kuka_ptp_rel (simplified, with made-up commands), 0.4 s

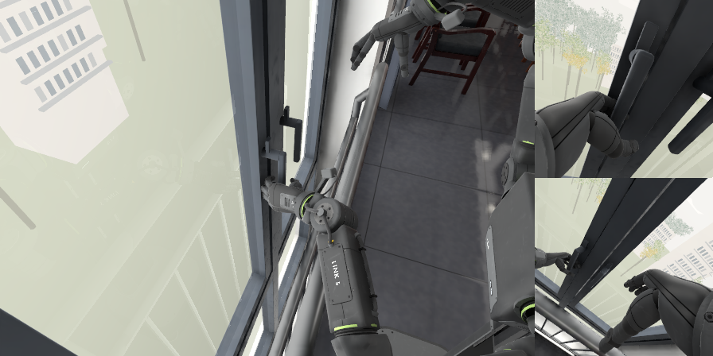R joints 168 21 -134 73 135 -81 33, 467 -144 1617, 0 0 -100, 100 0 0, 81, tips 13 -10 103, 18 89 104, 3 90 105, -11 90 102, -24 88 86. L joints 95 38 -82 103 49 -47 124, 618 6 1378, 29 -83 -47, -95 -33 0, 34, tips 12 -16 104, 18 -63 105, 3 -61 105, -11 -63 102, -23 -64 92. Torso joints 916. Camera 452 502 1957, 26 -63 -74, -93 -36 -2

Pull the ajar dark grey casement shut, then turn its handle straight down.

R: PTP_REL {A1 0.47, A2 0.28, A3 0.00, A4 0.47, A5 -0.03, A6 -0.11, A7 0.18}
L: PTP_REL {A1 4.07, A2 3.72, A3 -0.31, A4 2.84, A5 2.40, A6 -4.04, A7 -6.28}
L: GRIP(35.4)
L: SET_thumb({thumb_x 0.8, thumb_y -1.1, thumb_z 0.0})
L: SET_index({index_x 0.0, index_y 1.3, index_z 0.1})
L: SET_middle({middle_x 0.8, middle_y -0.6, middle_z 0.8})
